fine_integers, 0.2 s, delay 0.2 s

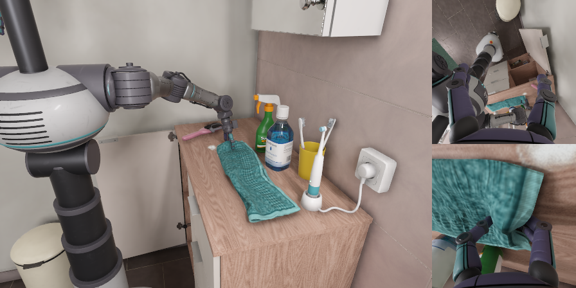R 303 -468 833, -23 -18 -96, 96 15 -25, 23, tips 0 -19 96, 8 15 95, -8 17 96. L 261 171 1263, 0 0 -100, 94 -34 0, 83, tips 0 50 96, 8 -49 97, -8 -49 97. Camera -618 -322 1290, 90 -8 -43, -10 -100 -1
30285,-46776,83318,-19598,-23371,4384,2341,0,-1903,9614,760,1466,9469,-760,1671,9602,26140,17077,126332,25730,17960,2,8320,0,5004,9598,760,-4932,9671,-760,-4932,9672

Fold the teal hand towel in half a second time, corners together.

29494,-46923,83051,-19264,-23072,4908,0,0,1316,7699,760,-675,8606,-760,-713,8571,26157,16994,126336,25738,17960,5,8320,0,5004,9598,760,-4932,9671,-760,-4932,9672
